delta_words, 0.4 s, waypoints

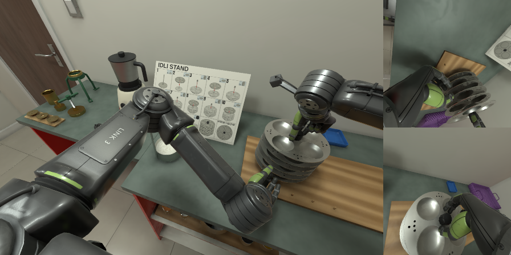R 337 362 357, 0 100 0, 84 0 54, 40, tips 14 19 124, 24 74 125, 6 74 125, -10 40 62, -21 39 57. L 229 427 259, 71 4 71, 3 -100 3, 13, tips 15 -33 124, 21 -61 125, 4 -61 125, -13 -61 121, -28 -63 110. Base. Camera 542, 0 69 73, 100 0 0

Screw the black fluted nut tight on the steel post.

R right 1 up 6 near 2 tipleft 1 close 10t500502500i500493500m500492501r500500504l500500503 L right 0 close 1t500500500i500500500m500500500r500500500l500500500 B500500500
